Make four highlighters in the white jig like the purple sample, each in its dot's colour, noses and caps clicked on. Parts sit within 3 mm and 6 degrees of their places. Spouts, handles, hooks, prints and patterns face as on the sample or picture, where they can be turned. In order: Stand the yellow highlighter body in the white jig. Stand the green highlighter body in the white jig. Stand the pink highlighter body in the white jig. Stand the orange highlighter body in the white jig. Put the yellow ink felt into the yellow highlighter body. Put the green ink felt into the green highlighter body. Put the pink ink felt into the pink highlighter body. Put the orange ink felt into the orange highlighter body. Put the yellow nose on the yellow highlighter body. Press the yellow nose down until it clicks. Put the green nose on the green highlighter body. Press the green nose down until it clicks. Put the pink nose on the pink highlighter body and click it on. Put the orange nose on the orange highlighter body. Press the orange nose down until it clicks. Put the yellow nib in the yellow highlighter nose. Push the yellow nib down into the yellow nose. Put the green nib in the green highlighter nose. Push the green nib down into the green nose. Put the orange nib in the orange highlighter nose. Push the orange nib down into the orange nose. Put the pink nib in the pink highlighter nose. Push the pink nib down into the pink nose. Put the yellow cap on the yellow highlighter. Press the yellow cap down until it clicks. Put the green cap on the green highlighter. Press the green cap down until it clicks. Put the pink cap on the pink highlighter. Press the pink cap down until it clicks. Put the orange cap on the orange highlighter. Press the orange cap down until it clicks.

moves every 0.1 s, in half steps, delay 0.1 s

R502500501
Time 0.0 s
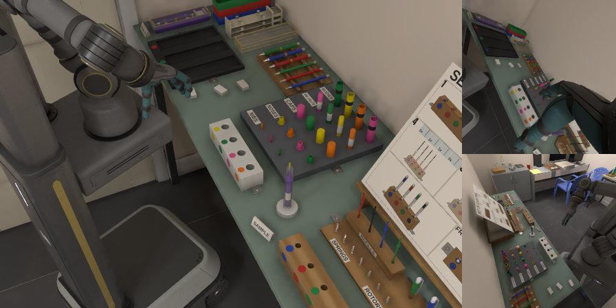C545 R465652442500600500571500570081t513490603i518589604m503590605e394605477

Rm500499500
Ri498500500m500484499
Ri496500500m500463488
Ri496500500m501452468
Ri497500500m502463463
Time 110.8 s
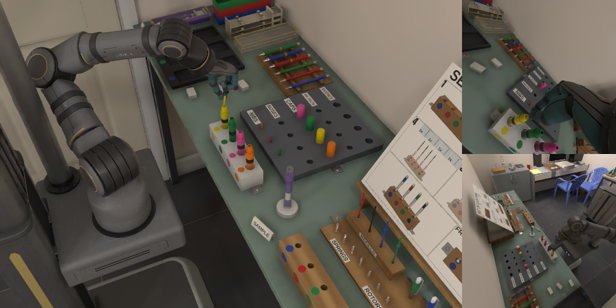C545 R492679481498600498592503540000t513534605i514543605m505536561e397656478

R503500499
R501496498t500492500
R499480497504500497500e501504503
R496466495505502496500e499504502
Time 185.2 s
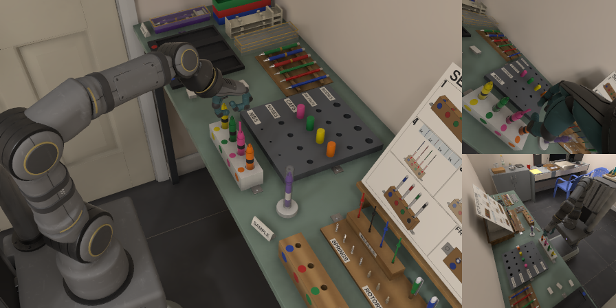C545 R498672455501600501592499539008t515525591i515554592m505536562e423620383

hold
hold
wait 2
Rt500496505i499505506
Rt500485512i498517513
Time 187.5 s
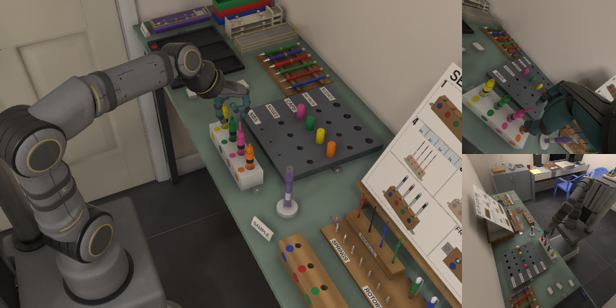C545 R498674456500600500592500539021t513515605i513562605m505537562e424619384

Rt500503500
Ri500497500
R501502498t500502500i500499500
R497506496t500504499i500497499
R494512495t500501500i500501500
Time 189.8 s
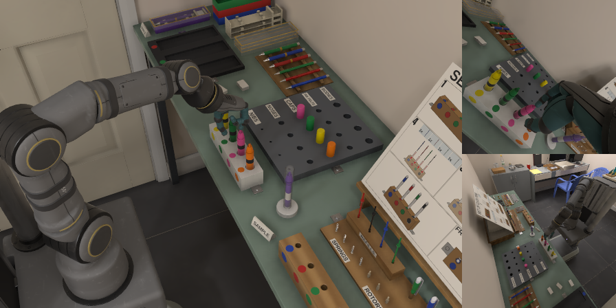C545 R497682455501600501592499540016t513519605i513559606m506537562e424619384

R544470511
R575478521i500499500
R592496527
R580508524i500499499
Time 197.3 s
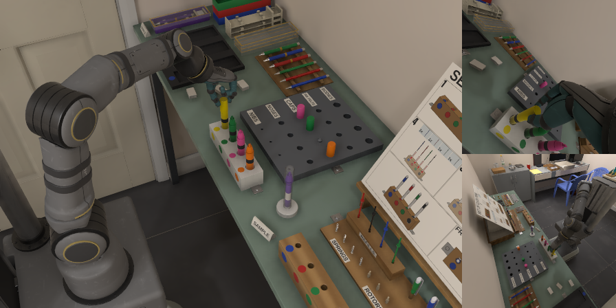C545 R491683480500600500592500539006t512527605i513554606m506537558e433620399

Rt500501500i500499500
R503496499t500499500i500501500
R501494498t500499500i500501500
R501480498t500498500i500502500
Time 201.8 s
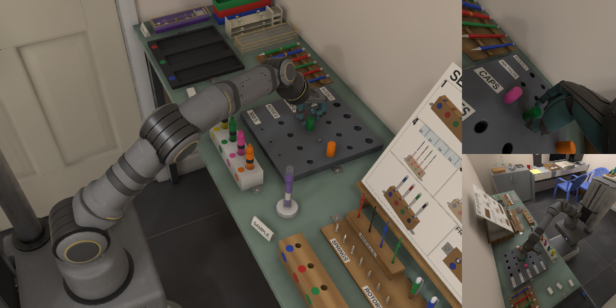C545 R545703483500600500592500540016t513520604i513559606m506536562e471644411

Rt500505500i500494500
Rt500505500i500494500
Ri500494500
Rt500503499i500496499m500500499
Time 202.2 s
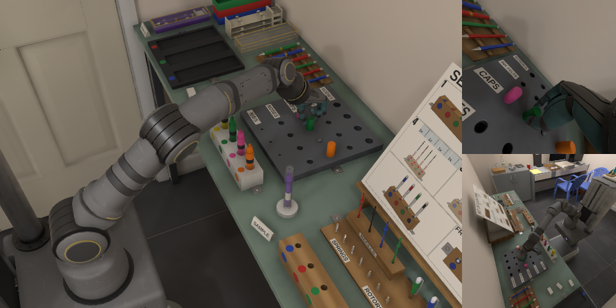C545 R545702483500600500592500540009t513524605i513553606m506536562e471644411

Rt500504498i501495498m500500498
R499494497i501496498m500500497
R485470494
R465444489m500500497
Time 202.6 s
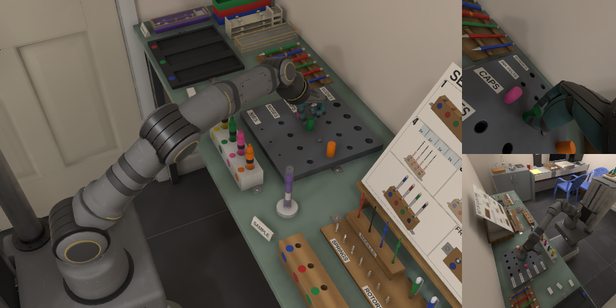C545 R545702483500600500592500540008t513523604i513551605m506537561e471644411

R436430480e444438473
R411430472
R395432468
R390436465
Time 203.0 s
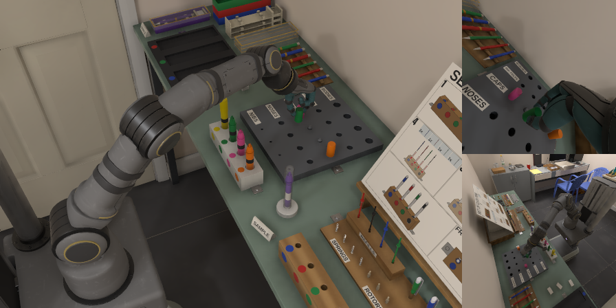C545 R535691480500600501592499540008t513524604i513552605m506537558e463634407

R388440464
R386444463
R383448464
R389456467
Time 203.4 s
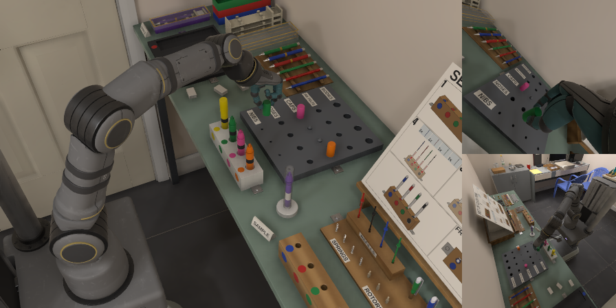C545 R515680474501600501592499540008t513524604i513552605m506537558e444623399

R415478474
R446496483
R477504492
hold
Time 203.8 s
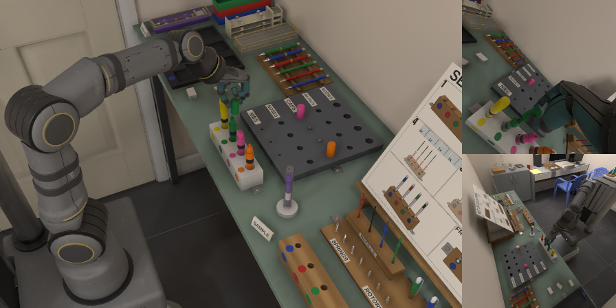C545 R498675469501600500592499540008t513524604i513552605m506537558e425619396

hold
hold
R503508499
R502516501
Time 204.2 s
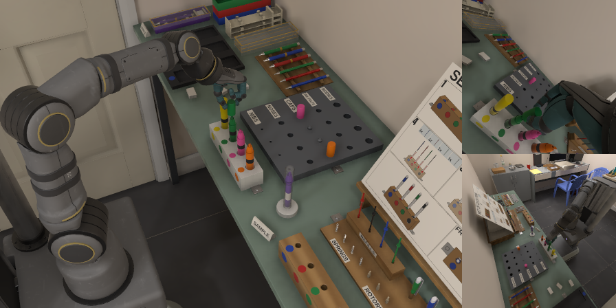C545 R497676469500600500592500540008t513524604i513552605m506537558e424619396

R502526501
R502532501
R503532499
R503526499
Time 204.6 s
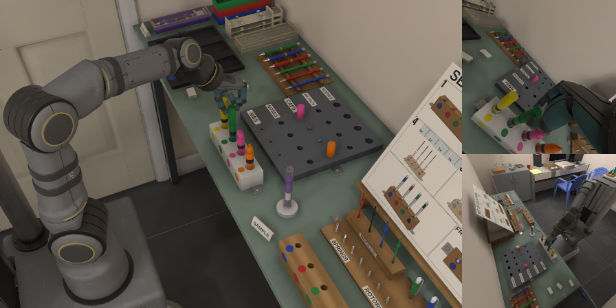C545 R497681469500600500592500540008t513524604i513552605m506537558e426619396

R501516498
hold
hold
hold
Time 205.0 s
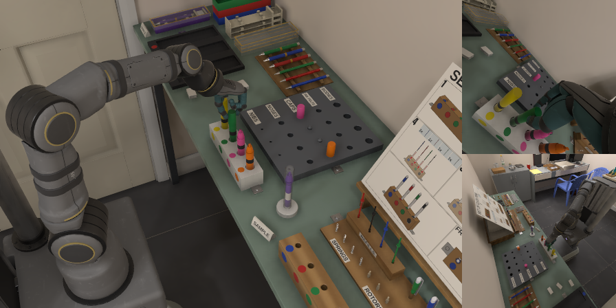C545 R497683469500600500592500540008t513524604i513552605m506537558e426619396

hold
R503500499
hold
R504500497
hold
R503500499
hold
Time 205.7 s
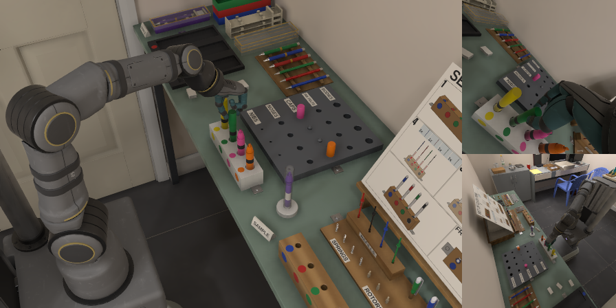C545 R497683469500600500592500540008t513524604i513552605m506537558e426619396

hold
Rt501503499i500498499
R501498498t500501500i500499500
R501496498t500499500i500501500
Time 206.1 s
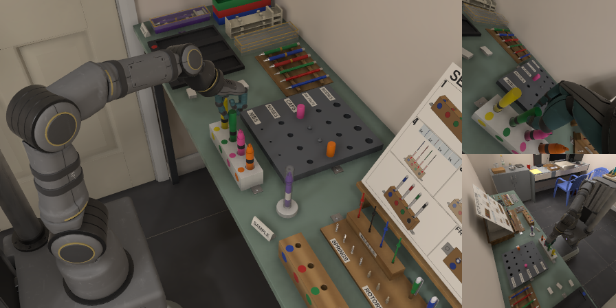C545 R497683469500600500592500540008t513524604i513552605m506537558e427619396

R503494499t500498500i500501500
R503480499t500498500i500502500
R499466497t500497500i500503500
R480470490t500497500i500504500
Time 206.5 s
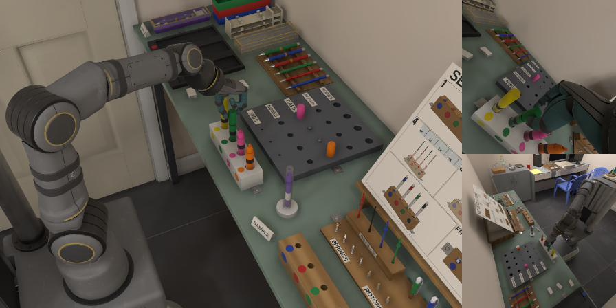C545 R497682469500600500592500540010t513522604i513553605m506537558e426619396

R464484482t500498500i500505500m500500502
R466502482e464500486
R483512489m500500504e489500490
R496518498e507498495
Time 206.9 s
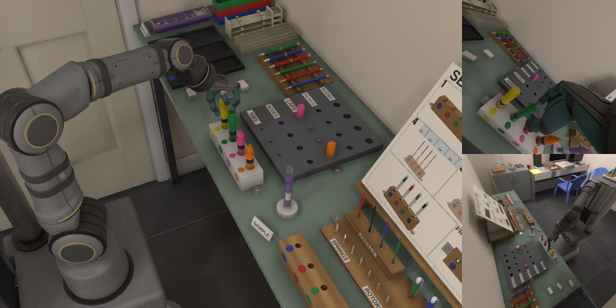C545 R492679467500600500592499540015t513520604i513558605m506537559e419619395

R501522498
R501526498i499502500
R504526497i499503501
R504526497i499505501
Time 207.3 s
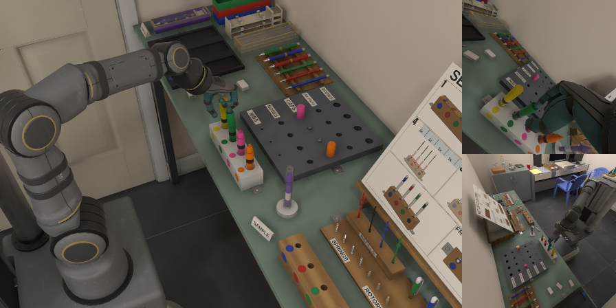C545 R492680467502600501592498540014t513519604i514555604m506536562e420619394

Ri499506502
Ri499507502
Ri499508503
Ri499509503
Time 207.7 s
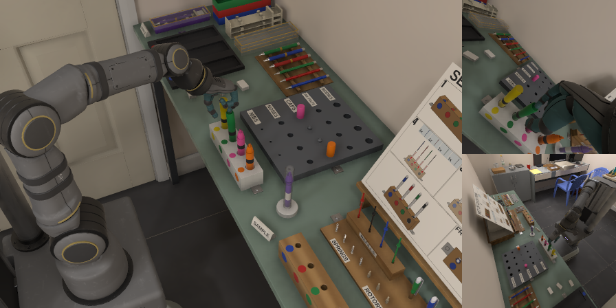C545 R492680467502600502592497540014t513519604i513555603m506537562e420619394

R502522496i499510503
R502514496
R504500497i499507502
R517480507
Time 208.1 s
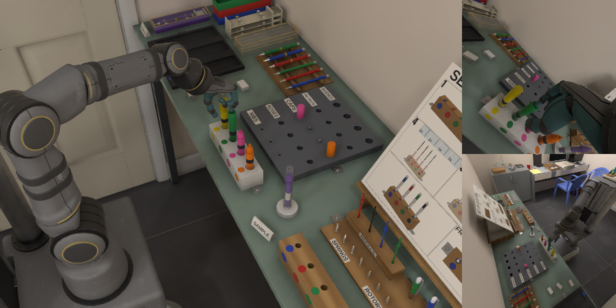C545 R492679467502600502592497540017t513519604i512560606m506537562e419619394

R535464516
R563472535i500497499
R588498548i501494499
R603526558
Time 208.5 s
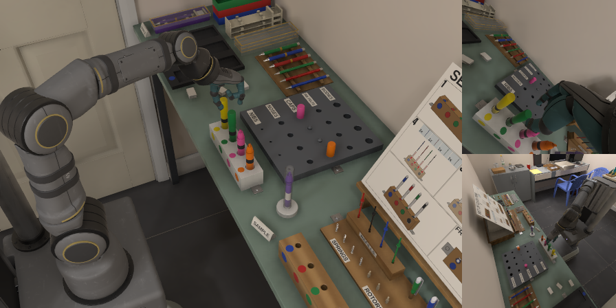C545 R497675470500600500592500540019t513519604i512565607m506537562e426619395

R606540557
R603548558i500498499
R601552557
R601556557
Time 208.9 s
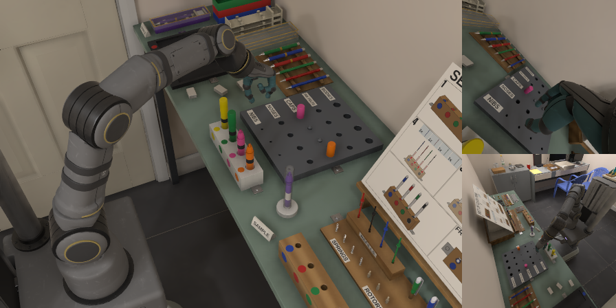C545 R516681480499600500592501540016t513519604i513560606m506537562e448625403

R598558555
R594566553
R583570548
R556568531
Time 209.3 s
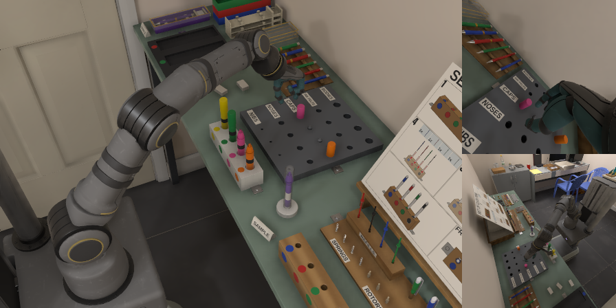C545 R533691490499600500592501539016t513519604i513559605m506537562e464638414

R527558514
R507534504
R501514498
hold
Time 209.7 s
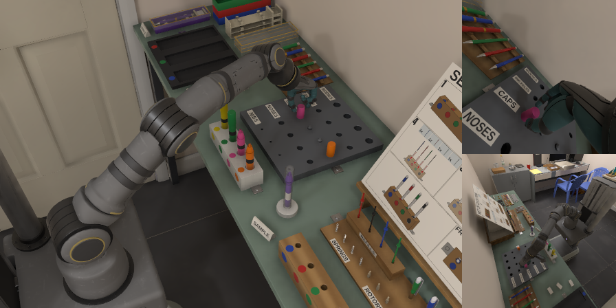C545 R540702494500600500592500540016t513519604i513559605m506537562e470647420

R501500498
hold
Rt500502500i500498500
Rt500504500i500496500
hold
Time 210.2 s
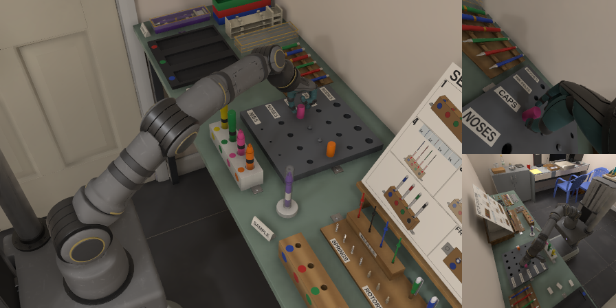C545 R540703495500600500592500540015t513520604i513558605m506537562e470647419

Rt500504500i500496500
Rt500503500i500496500
Rt500503500i500496500
Rt500499500i500499500
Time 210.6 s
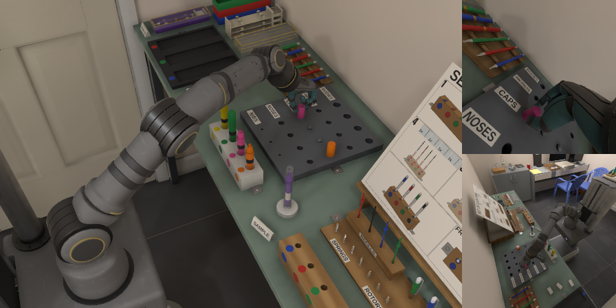C545 R540703495500600500592500540009t513524604i513554605m506537562e470647419

Rt500503499i500497499m499500499
R497494496m500500498
R489474487t501505499i501496499m500500497
R477450475
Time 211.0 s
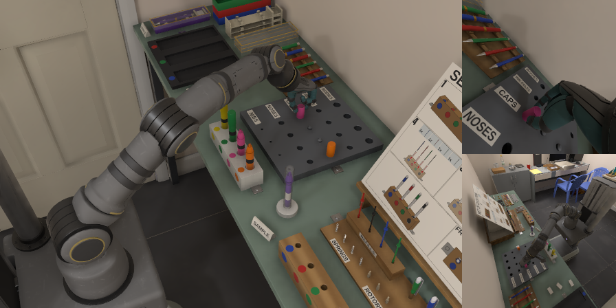C545 R540702494500600500592500540008t513524604i513553605m505537561e470647419

R460436456m500500497e459436461
R445436442t500504499
R434442432
R430446430
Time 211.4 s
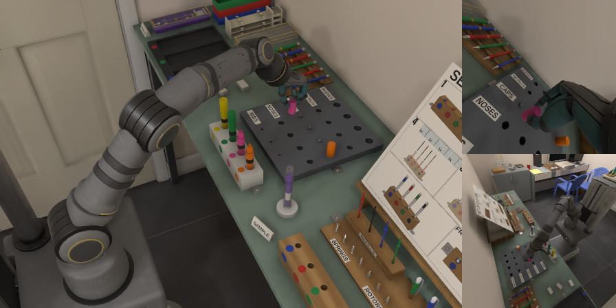C545 R532691486501600501592499540008t513524604i513553605m506537558e463637413

R429450429
R427452428
R428454426
R430458430
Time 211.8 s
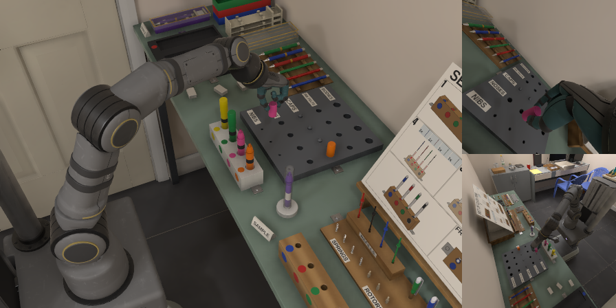C545 R519682474501600501592499540008t513524604i513553605m506537558e449625401

R446468447
R465480464
R478488477
R483492480
